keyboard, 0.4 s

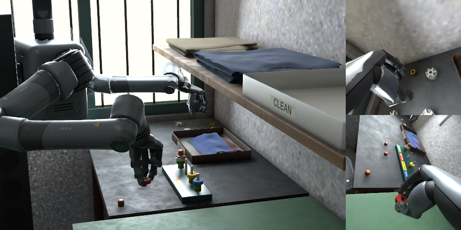R -80 498 1270, 1 100 -2, 40 1 92, 19, tips 17 28 123, 25 62 124, 6 64 124, -14 43 56. L 99 552 2146, 10 99 8, -76 13 -63, 35, tips 17 -21 124, 26 -73 125, 6 -72 125, -13 -40 66. Base. Camera 633, 0 26 97, 100 1 0

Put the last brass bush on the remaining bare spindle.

R> f1 w1 x15 L> a1 f7
